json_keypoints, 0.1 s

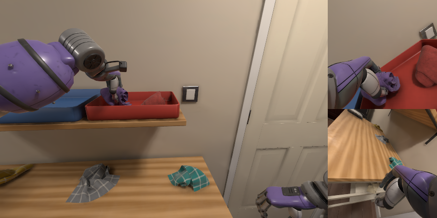R 441 -371 882, -1 0 -100, 58 82 0, 29, tips 15 25 124, 21 69 125, 4 69 125, -12 70 121. L 672 143 1234, 34 0 -94, -94 0 -34, 17, tips 15 -29 124, 21 -58 126, 4 -63 125, -13 -55 122. Base. Head -3 20. Camera 176 -5 1364, 94 -5 -34, -5 -100 0
{"right": {"points": [441.6, -371.6, 1001.9, 426.7, -391.5, 882.0, 455.1, -351.3, 881.9], "thumb": [15.4, 24.8, 124.0], "index": [21.0, 69.0, 125.4], "middle": [3.9, 69.1, 125.2], "ring": [-12.2, 69.5, 121.2]}, "left": {"points": [631.7, 143.0, 1347.0, 654.8, 143.4, 1227.8, 689.7, 143.6, 1240.3], "thumb": [14.8, -28.7, 124.3], "index": [21.2, -58.1, 125.6], "middle": [3.6, -63.2, 125.3], "ring": [-12.8, -54.8, 122.0]}, "base": [0.0, 0.0, 0.000], "head": [-0.051, 0.349]}

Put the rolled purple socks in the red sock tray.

{"right": {"points": [441.5, -371.4, 1002.0, 426.6, -391.5, 882.1, 455.1, -351.1, 881.9], "thumb": [15.3, 24.6, 124.0], "middle": [3.9, 69.7, 125.2]}, "left": {"points": [627.5, 142.7, 1338.6, 643.0, 142.9, 1218.3, 676.9, 143.0, 1227.9], "thumb": [14.9, -30.7, 123.8], "index": [21.0, -56.6, 125.1], "middle": [3.6, -63.9, 125.5], "ring": [-12.8, -55.2, 121.5]}}
